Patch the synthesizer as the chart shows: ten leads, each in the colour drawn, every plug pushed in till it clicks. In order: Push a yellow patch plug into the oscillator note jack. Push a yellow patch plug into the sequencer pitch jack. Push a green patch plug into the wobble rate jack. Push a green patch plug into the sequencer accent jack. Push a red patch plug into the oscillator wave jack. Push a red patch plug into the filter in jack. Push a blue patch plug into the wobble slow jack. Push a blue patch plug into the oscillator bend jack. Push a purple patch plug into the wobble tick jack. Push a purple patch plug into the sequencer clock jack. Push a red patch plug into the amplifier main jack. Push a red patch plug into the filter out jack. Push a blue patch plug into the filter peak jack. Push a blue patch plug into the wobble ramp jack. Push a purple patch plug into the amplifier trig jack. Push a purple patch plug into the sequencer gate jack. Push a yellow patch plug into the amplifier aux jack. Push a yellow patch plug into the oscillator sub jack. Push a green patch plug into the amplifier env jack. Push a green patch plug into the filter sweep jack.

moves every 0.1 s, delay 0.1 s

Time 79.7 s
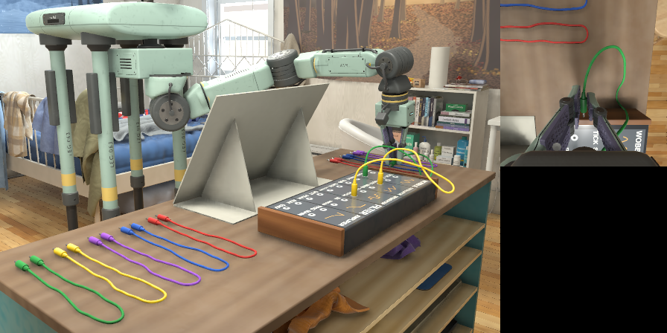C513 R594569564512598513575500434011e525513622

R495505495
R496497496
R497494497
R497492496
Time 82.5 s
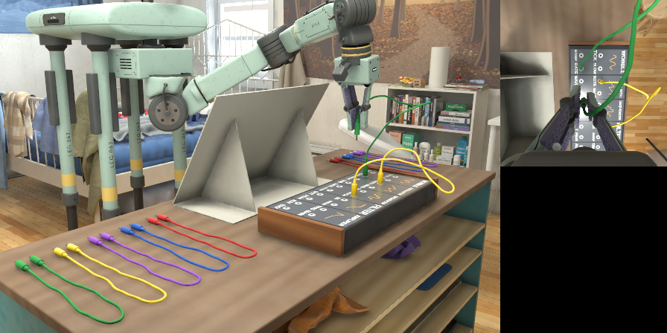C513 R559538529512598513575500434010e519497604

R463528463e507517476
R474540474e508518485
R484546485e508518495
R494541495
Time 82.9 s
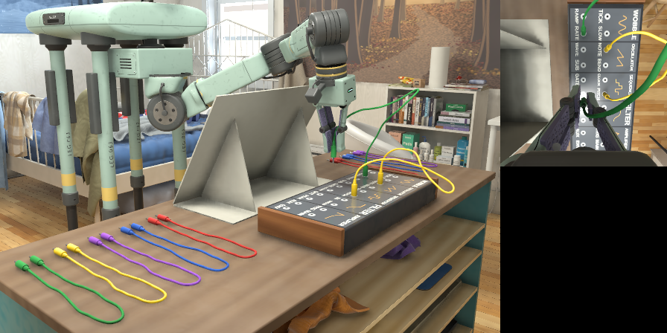C513 R545551515512598514575500434010e521503595

R499529499
R500515500
hold
hold
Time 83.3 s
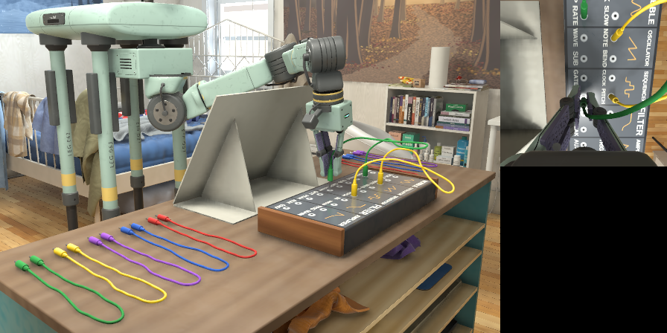C513 R544561515511599513575500434010e524508596

hold
hold
hold
hold
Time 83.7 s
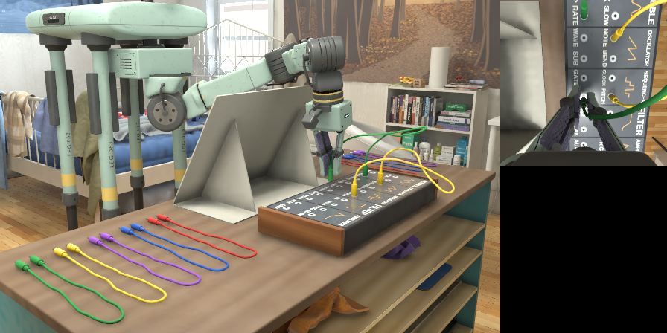C513 R544561515511599513575500434010e524508596

hold
hold
hold
R500502500502500499500
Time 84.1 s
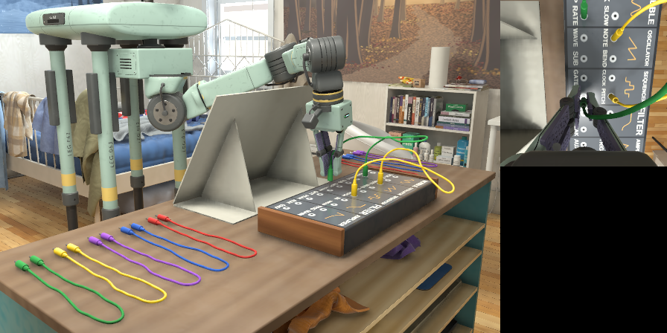C513 R544561515511599513575500434010e524508596

R501505499505500498500
R500507499505500498500
R500507500
R500507500
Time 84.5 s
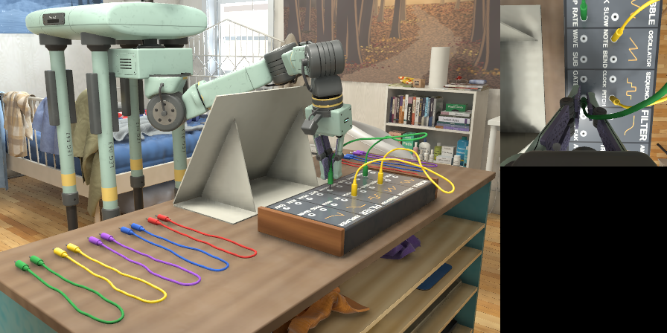C513 R544563514513597518575502434010e523508593

R501507500
R500508500
R500509500
R500508500
